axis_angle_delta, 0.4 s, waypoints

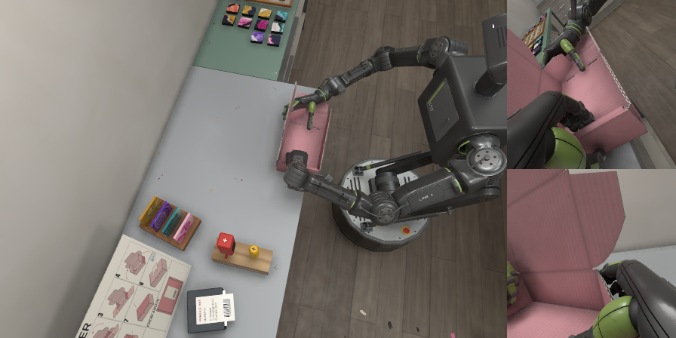R 549 -99 878, 37 81 -45, 89 -16 43, 86, tips 27 -3 125, 20 97 125, 4 98 125, -12 92 122, -28 93 107. L 557 116 886, -2 -5 -100, 18 98 -5, 26, tips 16 -30 123, 21 -70 126, 4 -72 125, -12 -85 122, -27 -79 109. Base. Camera 717 649 2025, 1 -43 -90, -100 1 -1

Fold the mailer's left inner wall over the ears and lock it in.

right position: 0.1 0.0 -0.7; rotation: -0.92 -0.38 -0.05 0.9; gripper: 9.0; thumb: -1.2 -0.5 -0.1; index: 0.1 -0.2 0.1; middle: 0.0 -0.1 0.0; ring: 0.0 0.0 0.0
left position: 0.1 0.4 0.2; rotation: -0.97 0.25 0.00 10.5; gripper: 0.6; thumb: 0.0 -0.6 -0.1; index: -0.1 0.6 -0.1; middle: 0.0 0.3 -0.1; ring: 0.0 0.1 0.0; little: 0.0 0.2 0.0
base: 0.0 0.0 0.0
